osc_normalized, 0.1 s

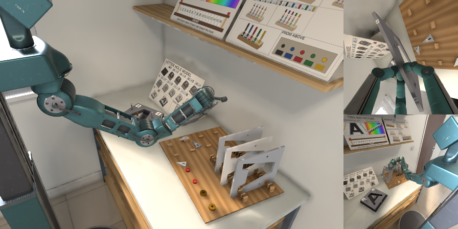R 665 20 1092, 16 58 -80, -83 -36 -43, 1, tips 0 -5 152, 13 8 152, -5 3 151. Base. Camera 55 -792 1713, 42 72 -55, 87 -50 1

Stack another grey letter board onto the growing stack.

[-0.031, 0.059, -0.010, 0.078, 0.003, 0.029, 0.41, 0.000, 0.000, 0.000, 0.000, 0.000, 0.000, 0.000, 0.000, 0.000, 0.000, 0.000, 0.000]
